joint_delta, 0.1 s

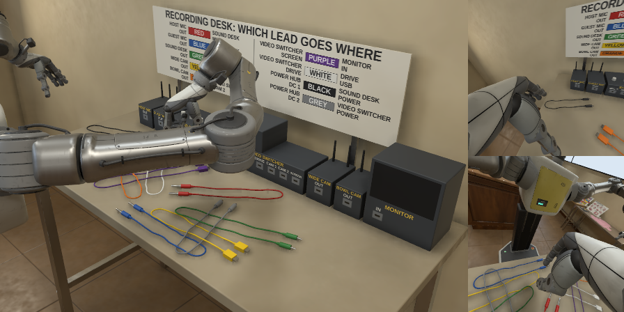R joints 77 56 -61 84 -53 107 97, 511 -192 1094, -11 -15 -98, -74 67 -2, 16, tips 15 28 134, 17 73 136, 7 47 80, -11 44 72. L joints 64 118 -63 123 -100 47 -96, 501 438 1093, 27 -32 -91, -77 -64 0, 104, tips 9 10 133, 25 -112 135, 6 -113 135, -11 -113 131. Torso joints 700. Base. Camera -210 -1039 1609, 65 60 -45, 68 -73 0

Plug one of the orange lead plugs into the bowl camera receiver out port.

R573441395468507523380501t500500500i500500500m501500500r499500500 L503500496500500499500500
